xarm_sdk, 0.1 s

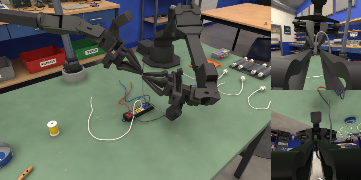R 397 94 996, 59 59 -56, -75 65 -10, 5. L 410 107 973, -66 -72 24, -75 66 -7, 16. Camera 816 -196 1268, -69 46 -56, 54 84 1
right.set_servo_cartesian([397.4, 93.7, 996.0, -170.0, 55.7, -122.7])
right.set_gripper_position(68)
left.set_servo_cartesian([410.2, 107.2, 972.6, -16.9, -75.5, 64.9])
left.set_gripper_position(210)

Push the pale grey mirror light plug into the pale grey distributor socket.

right.set_servo_cartesian([398.7, 92.9, 993.4, -171.2, 55.3, -124.8])
right.set_gripper_position(0)
left.set_servo_cartesian([410.5, 107.7, 971.9, -16.6, -75.5, 64.6])
left.set_gripper_position(360)
